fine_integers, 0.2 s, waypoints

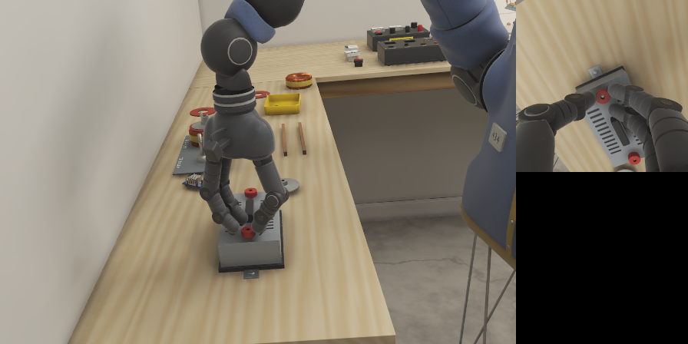R 684 144 83, 0 1 -100, 78 -63 0, 16, tips 0 -20 176, 15 17 178, -15 20 178. Camera 756 906 494, -11 -91 -40, -98 16 -9
68412,14367,8289,-28289,-13553,-118,1634,0,-1994,17633,1517,1748,17784,-1517,2032,17790

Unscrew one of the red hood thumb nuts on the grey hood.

68507,14621,8277,-31419,-268,22,2316,0,-2387,17629,1517,2217,17796,-1517,2224,17805
